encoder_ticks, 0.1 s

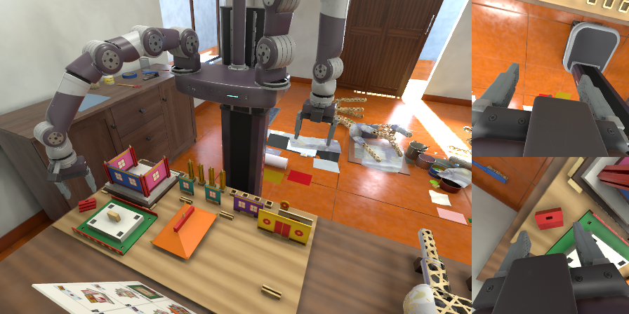R joints 13 82 4 50 0 44 118, 574 -307 818, -1 0 -100, -75 66 1, 68. L joints 61 1 42 128 2 8 -63, 165 374 983, 1 1 -100, 0 -100 -1, 94. Torso joints 795. Base. Camera 895 418 1384, -75 -33 -58, -41 91 1
2196,2981,2098,2620,2048,2550,3395,68,2743,2055,2531,3508,2071,2138,1330,94,795,0,0,2048

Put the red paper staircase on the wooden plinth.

2196,3032,2092,2578,2047,2538,3403,68,2744,2055,2532,3508,2069,2138,1331,94,795,0,0,2048
